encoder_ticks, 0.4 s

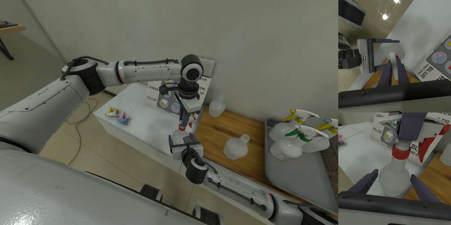R joints 35 19 -84 103 -15 -62 70, 466 69 444, 74 37 -56, 45 -90 0, 105. L joints 84 23 -84 93 84 -93 -162, 461 65 582, 0 0 -100, 79 61 0, 15. Torso joints 31. Base. Camera 145 25 999, 63 21 -74, 32 -95 0
2447,2262,1087,3225,1882,1346,2849,105,2998,2304,1088,3111,3007,986,204,15,31,0,0,2048

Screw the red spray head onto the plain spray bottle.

2459,2262,1092,3240,1913,1330,2830,106,2995,2304,1092,3112,3004,984,283,0,31,0,0,2048
